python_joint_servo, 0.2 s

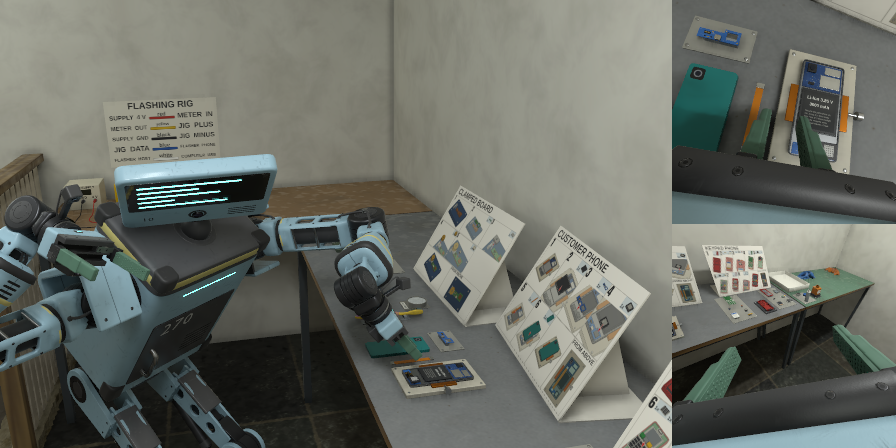R joints 54 86 52 138 -91 88 22, 376 -377 1171, 95 6 -30, 17 -92 35, 110. L joints 135 23 -100 93 -116 100 114, 627 171 853, 43 44 -79, 71 -70 -1, 31. Torso joints 263. Base. Camera 1224 -974 1540, -55 79 -29, 83 56 -3
right.servo_j([0.946, 1.499, 0.903, 2.408, -1.586, 1.528, 0.381])
right.gripper.move(0.110)
left.servo_j([2.364, 0.400, -1.745, 1.630, -2.020, 1.743, 1.981])
left.gripper.move(0.031)
torso.move(0.263)
base.move(0.000, 0.000, 0.000)

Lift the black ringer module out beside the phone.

left.servo_j([2.349, 0.283, -1.734, 1.477, -2.023, 1.732, 1.946])
